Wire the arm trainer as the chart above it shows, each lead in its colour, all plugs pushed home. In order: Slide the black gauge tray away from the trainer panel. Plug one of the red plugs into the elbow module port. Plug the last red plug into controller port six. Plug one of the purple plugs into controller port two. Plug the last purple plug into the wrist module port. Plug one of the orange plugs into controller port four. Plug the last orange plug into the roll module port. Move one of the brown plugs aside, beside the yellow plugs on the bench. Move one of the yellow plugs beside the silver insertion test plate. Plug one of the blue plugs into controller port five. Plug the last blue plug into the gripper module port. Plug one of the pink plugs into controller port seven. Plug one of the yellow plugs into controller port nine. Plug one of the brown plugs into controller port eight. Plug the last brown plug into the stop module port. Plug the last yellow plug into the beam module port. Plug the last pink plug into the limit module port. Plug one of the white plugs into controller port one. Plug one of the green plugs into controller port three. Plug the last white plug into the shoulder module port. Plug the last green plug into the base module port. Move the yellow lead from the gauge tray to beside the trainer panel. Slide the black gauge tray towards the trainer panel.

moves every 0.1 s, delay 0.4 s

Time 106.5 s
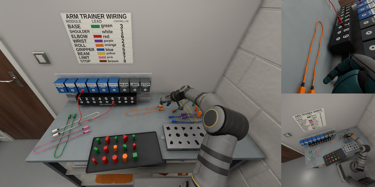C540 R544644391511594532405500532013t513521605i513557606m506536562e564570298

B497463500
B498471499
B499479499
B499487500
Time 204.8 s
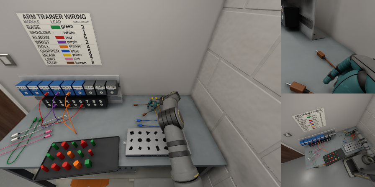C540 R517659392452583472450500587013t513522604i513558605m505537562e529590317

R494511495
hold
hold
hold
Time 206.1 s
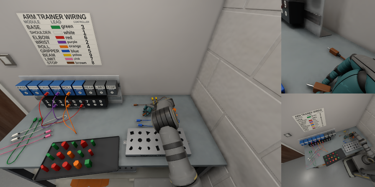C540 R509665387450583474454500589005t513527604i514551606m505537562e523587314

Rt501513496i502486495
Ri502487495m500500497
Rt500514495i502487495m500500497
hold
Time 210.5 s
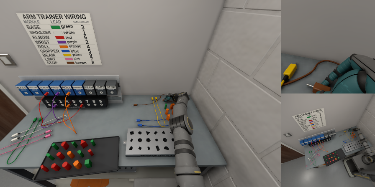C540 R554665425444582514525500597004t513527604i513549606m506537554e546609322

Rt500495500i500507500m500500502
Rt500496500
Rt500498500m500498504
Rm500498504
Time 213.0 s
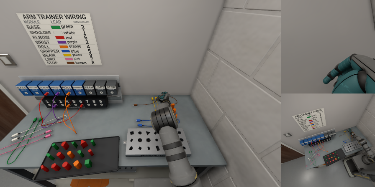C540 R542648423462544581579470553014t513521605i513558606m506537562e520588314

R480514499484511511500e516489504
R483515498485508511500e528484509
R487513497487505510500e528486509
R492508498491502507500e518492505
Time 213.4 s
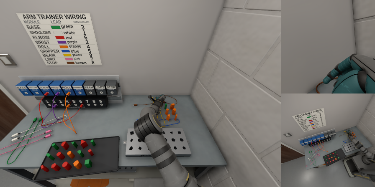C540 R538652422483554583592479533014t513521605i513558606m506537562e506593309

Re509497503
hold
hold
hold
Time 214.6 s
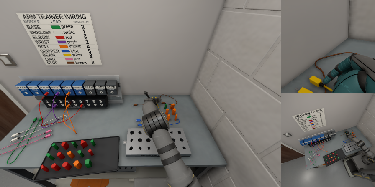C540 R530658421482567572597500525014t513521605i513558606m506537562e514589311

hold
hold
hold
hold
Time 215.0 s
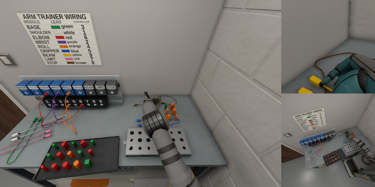C540 R531658421482567572597500525014t513521605i513558606m506537562e514589311

hold
hold
hold
R497503509
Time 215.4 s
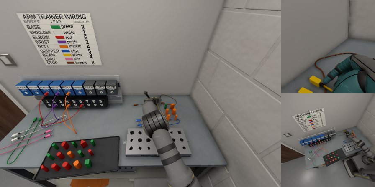C540 R531658421482567572597500525014t513521605i513558606m506537562e514589311

R495506517500499500500
R493511523
R494514522
R496515516500499501500
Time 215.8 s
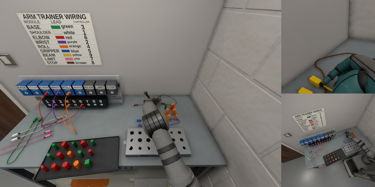C540 R530658421482567572597500525014t513521605i513558606m506537562e514589312

R498514510
R499510504
R500505502501499500500
hold
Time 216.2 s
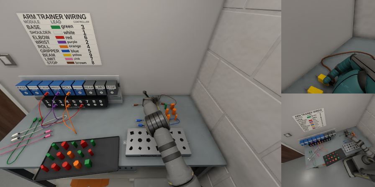C540 R528662428481567572597500525014t513521605i513558606m506537562e518597316

Ri499501500
hold
Rt499501500
hold
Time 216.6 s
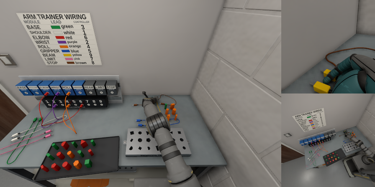C540 R528665429480567572597500526013t513521605i514557606m506537562e518600318

hold
Ri499500499
hold
Rt498500500
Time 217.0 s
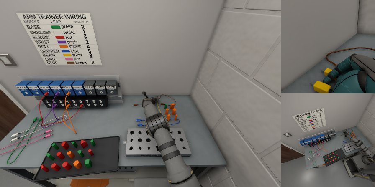C540 R528665430480566572596500527013t513521605i513557606m506537562e518600317

hold
hold
Rt499503500i500499501
Rt499505500i500497501
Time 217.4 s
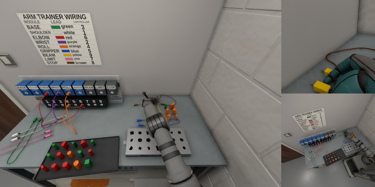C540 R528665429480566572596500527013t513521605i512557605m506537562e518600317

Rt499506500i500496501
Rt500505500i501494500
Rt500505500i501493500
Rt500505500i501493500
Rt499502499i500497499
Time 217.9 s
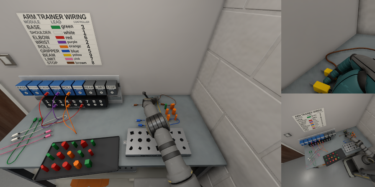C540 R528665429480566572596500526010t513524605i512556606m506537562e518600318

Rt500506498i501493497m500500499
Rt500511496i502489495m500500497
Rt500515495i502486495
Rt500510497i501491497m500500497
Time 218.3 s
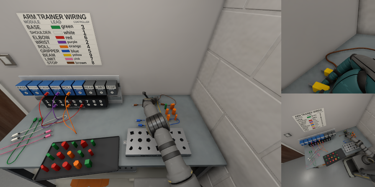C540 R528665429480566572596500526003t513528605i513551606m506537562e518600318

Rt500506498i501495498m500500497
hold
Rm500500497
hold
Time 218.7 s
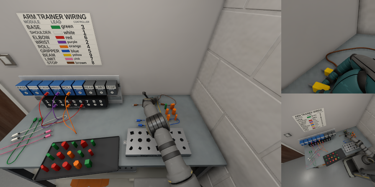C540 R528665429480566572596500527002t514529604i513549605m506537560e518600317

hold
R500489498502500501500
R498477495504500501500
R493463489507499502500
R486457482509497502500
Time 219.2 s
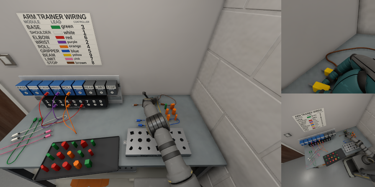C540 R528665429480567572596500526002t514528604i514550605m506537556e518600317

R479457478508492502500
R473462476505487502500e470470466
R473470479503485502500t500507498i501492498m500500499e470480469
R477480482501486501500t500506499i500494499e479485476
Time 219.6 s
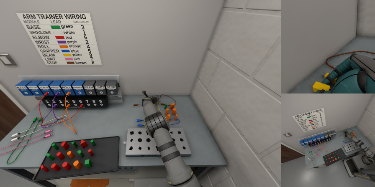C540 R526658428479563575596500527002t513529604i514550605m506537556e514592313

R480485485500486501500t500506498e508475487
R478487485500484500500t501506498i501494498e528467493
R475485484500481501500i501493498e540464496
R472485483501479501500t501508498i501492497
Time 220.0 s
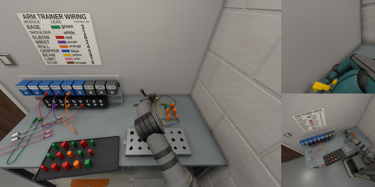C540 R519646421469557576592500538002t513529604i514550605m506537555e506585305

R472487482501479500500t501509497i502491497m500501499
R474491481501479500500t501511497i502489496
R475493479500479500500t501512496i502488496m500501499
R477496477500479500500t502513495i502487495m500500499
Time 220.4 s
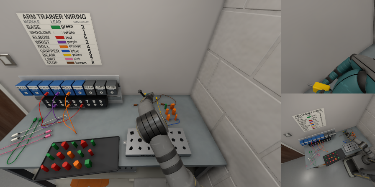C540 R510641415454557568583500556002t513529604i513550605m506537555e514574301

R478497476500479500500
R479499475500479500500
R480499474500479500500t501513496
R481500472500479501500
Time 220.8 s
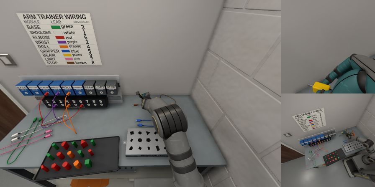C540 R501639410442557558570500571002t513529604i514550605m506538554e523569300

R482499471500479501500
R483499471500479500500
R484499471500479500500
R484500470500479500500
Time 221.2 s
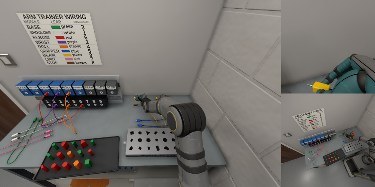C540 R493638400429557541550499587002t513529604i514550605m506538553e536565299

R484500468500479500500
R484500466500479500500
R484502464500480500500
R485507463500480500500e529511502
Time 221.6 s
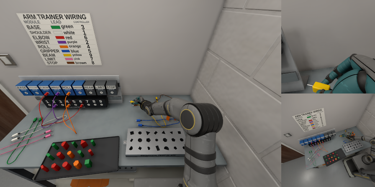C540 R487638391422557526531499595002t513529604i514550605m506538553e543565298

R485514461500480498500
R486523461500481496500
R486532464500483494500t503513495
R486541472500488493500t503512496
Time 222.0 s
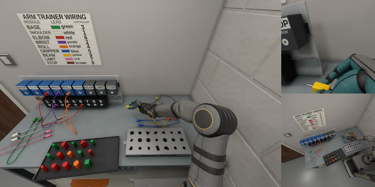C540 R481638379418557508509499600002t513529604i514550605m506538553e553566298

R486545483501494491500t502508498i500492498
R489542493501500492500t501506498i500494498
R493533500501503493500t501507498i501492498
R497520503501503495500t501509498i501490497
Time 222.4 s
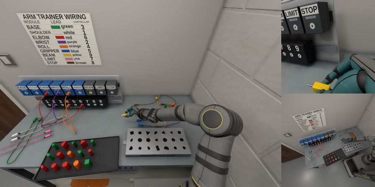C540 R476646365422561489486499599002t514529604i514550605m506538553e558571301

Rt501510497i502489496
Rt501508498i501492497
Rt501506498i501494498
Rm500500501
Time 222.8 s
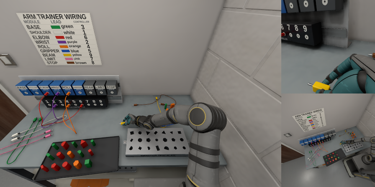C540 R472660362427567488484500599002t514529604i513550606m506538553e549572305

hold
R501504500t500506498
R501511500
R501513501
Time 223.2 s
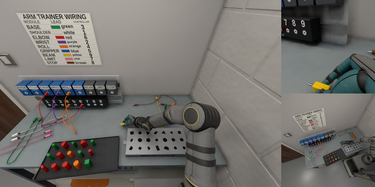C540 R472661363428569490485500599002t514529604i513550605m506538553e548572305

hold
hold
hold
R500500500t501505498i501494498m500500501
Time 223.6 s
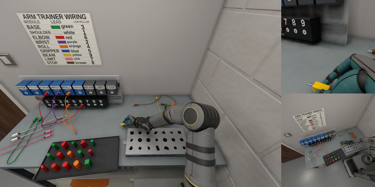C540 R472662363428569490485500599002t514529604i513550606m506538554e548573306

Rt500502499i500497499
Rt500499500i500501500m500500499
Rm500500499
Rt500499500i500502500
Rt500498500i499503500
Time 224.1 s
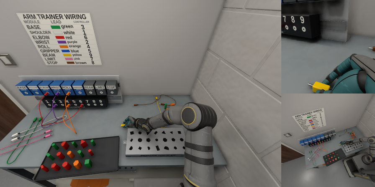C540 R472665363428569490485500599003t514528604i513550605m506538554e547574307

Rt500496500i499505500
Rt500494500i500508500m500500502
Ri500508500m499499506
Rt499498500i500506500
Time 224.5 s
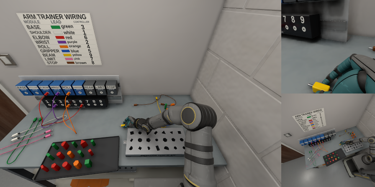C540 R472665363428569490485500599006t514526604i513552605m506538554e547574307

Ri499504500m500500505
Rm500499503
Rt499502500i499500500m500500503
Rt500506499i501494499m500500501
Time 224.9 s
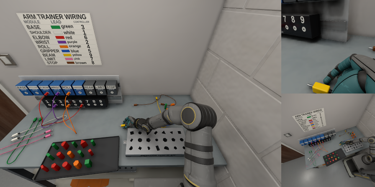C540 R472665363428569490485500599014t514521604i513559605m505537558e547574307

Rm500500498
hold
Rt499496501i499501501m500500499
Ri499502501m500500502
Rt499495501e488495497
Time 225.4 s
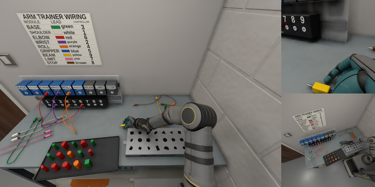C540 R472665363428569490485500599010t514524604i513558605m505536561e547574307

Rt499496500e479492495
Rt499496500i500501500m500501501e471490493
Re470491492
Re473493493
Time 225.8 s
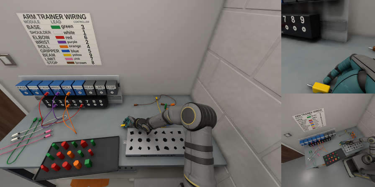C540 R472665363428569490485500599011t514523604i513557605m505536561e546574307

Rt498498500
hold
hold
hold
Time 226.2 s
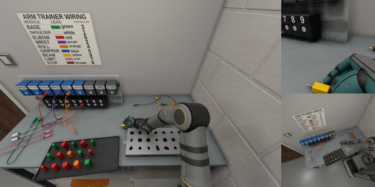C540 R472665363428569489485500599014t514521604i513557605m505537562e540571306

R502489500
R505477500t498499501
R516464501501499498500t499500500
R531458501501498496500t501502500
R551460501501497493500
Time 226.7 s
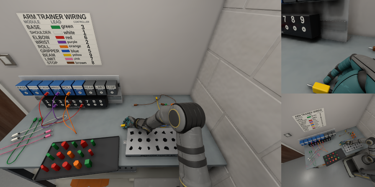C540 R472665363428569489485500599014t513520604i513558605m505537562e536570305

R566466501501496491500
R576474501502495489500
R580480500502494488500
R581484500502494488500
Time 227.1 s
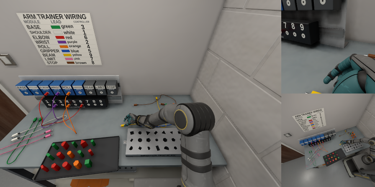C540 R476656363429570489484499599015t512520605i513558605m505537562e539565298

R582485500502494488500
R582486500502495488500
R582486501502495488500
R582487500502494488500
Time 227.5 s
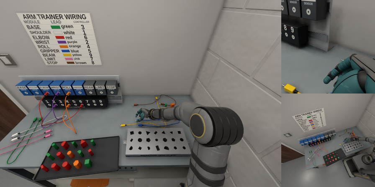C540 R502645363440579488479499598014t513521604i513558605m505537562e545557286

R581487501503494489500
R576488500503495489500
R568489500503496490500
R554491500502496492500
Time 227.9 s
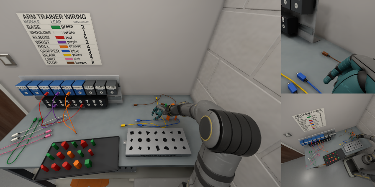C540 R525641363450586487474499597014t513521604i513558605m505537562e547556283

R540493500502497494500
R523496500
hold
hold
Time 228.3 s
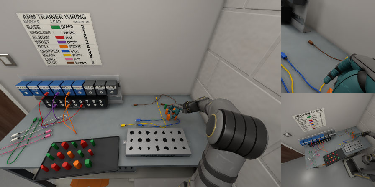C540 R553637362463592488468500595014t513521604i513558605m505537562e552557283

hold
R500500501
hold
R501504505499502500500
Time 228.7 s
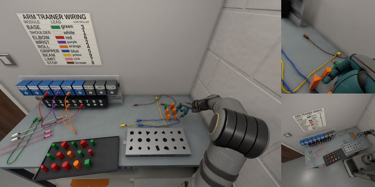C540 R561636362467594488466500594014t513521604i513558605m505537562e554558284

R503510511499505501500
R505518520499509503500
R507525528499513504500
R507527531499514504500
R507525528499513503500
R505518520500510502500
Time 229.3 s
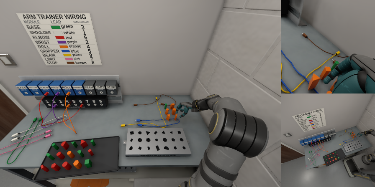C540 R562638364466593489469500595014t513521604i513558605m505537562e555559286

R503510511
hold
hold
hold
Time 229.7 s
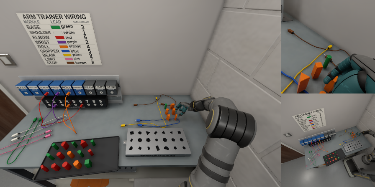C540 R564646374461592492483501598014t513521604i513558605m505537562e558564293

R500500500500503500500t500497500i500503500
R500501500500507500500
R500501499500510500500t500497500
R500501499500512500500
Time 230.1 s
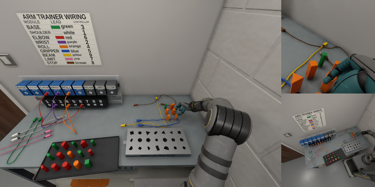C540 R564648375460591494486500599014t513521604i513558605m505537562e558565294

R500501498500512500500
R500502499500512500500
R500502498500512500500
R500502499500513500500
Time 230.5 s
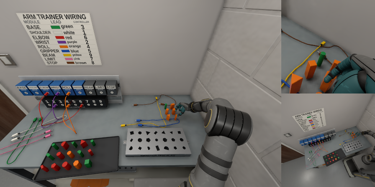C540 R564648375460591497492500600018t513518605i513561605m505537562e557564293

R500501498500513500500
R500501499500512500500
R500501499500512500500
R500503499500512500500
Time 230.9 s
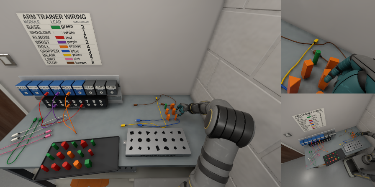C540 R564649375459591502506500600019t513518605i513561605m505537562e555562291

R500505499500511500500
R500508499500509500500
R500511499
R500514499
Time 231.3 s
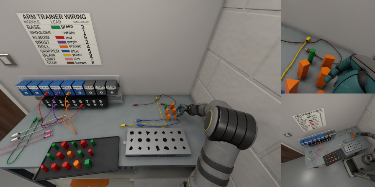C540 R564649375460591509521500598019t513518605i513561605m505537562e553560288

R500514500
R500514500
hold
hold
